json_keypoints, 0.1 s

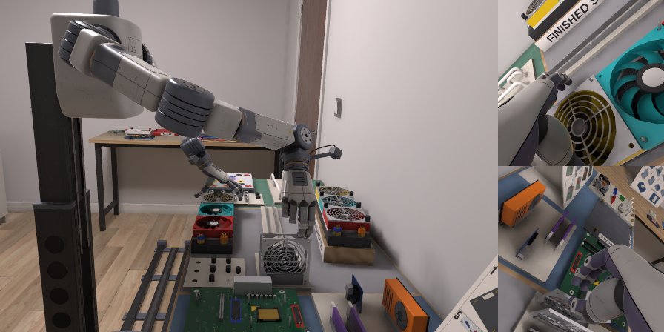R 593 -337 958, 0 3 -100, -1 -100 -3, 14, tips 15 32 124, 24 61 125, 6 62 126, -10 40 65, -21 38 59. L 375 174 858, -3 1 -100, -100 5 3, 96, tips 15 36 107, 21 -129 108, 4 -129 109, -13 -130 106, -30 -122 87. Base. Camera 419 -1158 1299, 5 97 -22, 100 -4 3
{"right": {"points": [592.7, -341.4, 1078.2, 592.9, -320.1, 958.9, 592.6, -354.6, 957.7], "thumb": [15.2, 32.0, 124.4], "index": [23.8, 61.3, 125.4], "middle": [6.3, 61.7, 125.6], "ring": [-9.9, 39.9, 65.3], "little": [-21.4, 38.5, 58.9]}, "left": {"points": [378.5, 172.2, 977.8, 317.3, 176.6, 859.4, 433.1, 170.4, 856.2], "thumb": [14.9, 35.5, 107.5], "index": [21.1, -129.1, 107.7], "middle": [3.8, -129.4, 108.9], "ring": [-12.5, -129.8, 105.7], "little": [-29.8, -122.0, 87.1]}, "base": [0.0, 0.0, 0.000]}

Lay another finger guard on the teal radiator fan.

{"right": {"points": [592.8, -340.2, 1076.1, 593.0, -319.6, 956.7, 592.7, -353.9, 955.7], "thumb": [15.4, 32.9, 123.6], "index": [23.4, 60.9, 125.3], "middle": [6.3, 60.9, 124.8], "ring": [-10.4, 40.4, 65.6], "little": [-21.2, 38.5, 59.2]}, "left": {"points": [378.5, 172.4, 977.6, 317.4, 176.8, 859.2, 433.1, 170.6, 856.0], "thumb": [15.3, 35.0, 107.6], "index": [21.1, -129.0, 107.7], "middle": [3.8, -130.1, 108.8], "ring": [-12.5, -130.0, 105.6], "little": [-30.0, -124.1, 84.3]}, "base": [0.0, 0.1, 0.000]}
